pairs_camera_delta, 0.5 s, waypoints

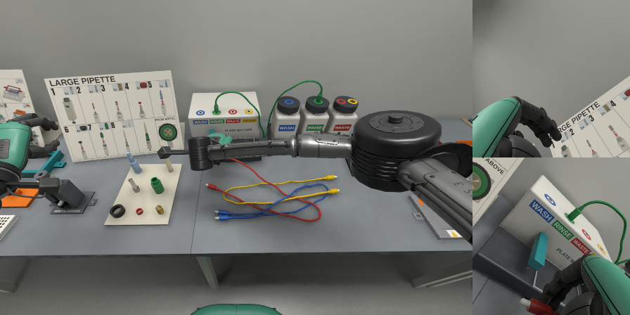R -59 2 640, 13 51 85, 8 -86 51, 8, tips 15 33 124, 24 56 126, 8 55 125, -10 43 56, -22 41 51. L -452 -54 477, -17 -20 97, 11 97 22, 23, tips 15 -28 124, 24 -65 125, 7 -66 125, -10 -41 66, -22 -40 59. Base. Head 0 43. Camera 565, 0 -68 -73

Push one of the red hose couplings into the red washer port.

R: position x=+13 y=-57 z=-18 rotation rx=+11.4 ry=+1.8 rz=-24.9 grip=-8 thumb thumb_x=+2 thumb_y=+19 thumb_z=-6 index index_x=-2 index_y=-11 index_z=-4 middle middle_x=-2 middle_y=-8 middle_z=-3 ring ring_x=+0 ring_y=+0 ring_z=+0 little little_x=+1 little_y=+0 little_z=+0 | L: position x=+0 y=+0 z=+0 grip=+1 thumb thumb_x=+0 thumb_y=+0 thumb_z=+0 index index_x=+0 index_y=+0 index_z=+0 middle middle_x=+0 middle_y=+0 middle_z=+0 ring ring_x=+0 ring_y=+0 ring_z=+0 little little_x=+0 little_y=+0 little_z=-1
